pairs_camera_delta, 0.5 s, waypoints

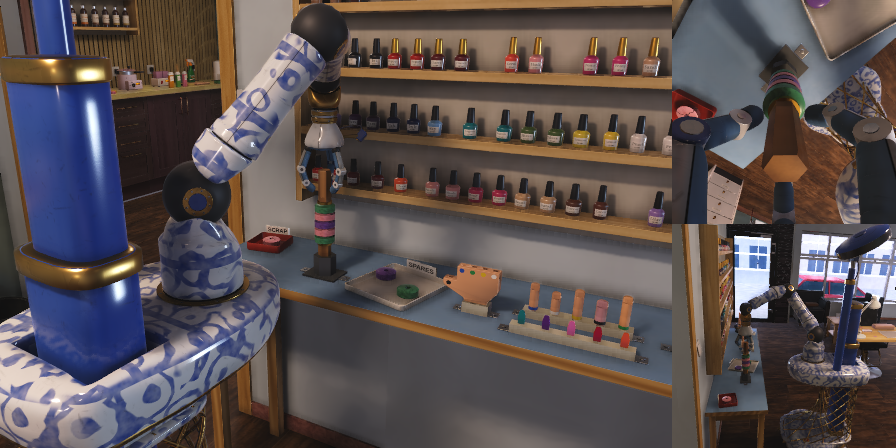R -27 -92 1377, 0 95 30, -28 28 -92, 43, tips 0 -29 146, 26 15 147, -26 14 147. Base. Camera 563, 0 -95 -31

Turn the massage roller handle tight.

position x=+1 y=+0 z=+0 rotation rx=+0.0 ry=+0.2 rz=+0.1 grip=-33 thumb thumb_x=+0 thumb_y=+8 thumb_z=-1 index index_x=-10 index_y=-5 index_z=-2 middle middle_x=+9 middle_y=-5 middle_z=-2 | base forward=+0 left=+0 turn_left=+0.0
